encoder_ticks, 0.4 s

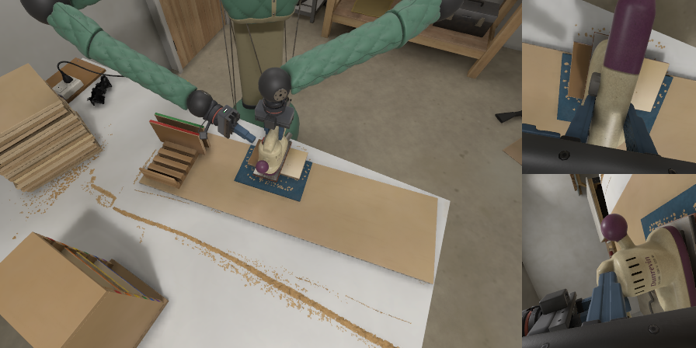R joints 93 49 -124 115 -56 -23 50, 775 -87 973, 60 77 -22, -14 -17 -98, 0. L joints 91 26 -102 100 -92 78 -131, 755 -9 960, 1 1 -100, 43 90 1, 34. Torso joints 724. Base. Camera 1306 -76 1669, -49 1 -87, 8 100 -3
3110,2610,639,3358,1410,1789,2611,0,3086,2348,886,3189,1000,2940,555,34,724,0,0,2048

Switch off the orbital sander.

3107,2624,642,3365,1401,1795,2613,0,3080,2340,886,3189,1002,2938,561,24,723,0,0,2048
